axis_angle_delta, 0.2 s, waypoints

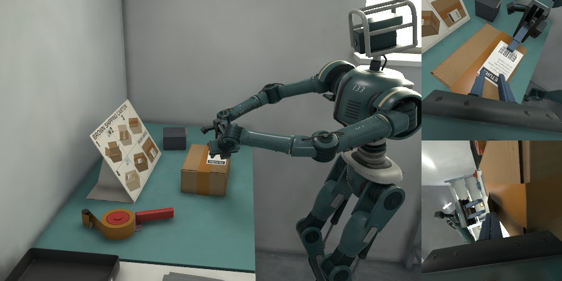R 602 -119 132, 31 92 -24, -8 -22 -97, 0. L 634 -12 150, 8 -71 -70, -99 -10 -1, 28. Base. Camera 955 1294 816, -20 -89 -41, -98 20 3

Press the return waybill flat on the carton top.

right position: -0.1 -0.1 -1.1; rotation: -0.06 0.01 -1.00 0.4
left position: -0.5 -1.3 -1.9
base: 0.0 0.0 0.0
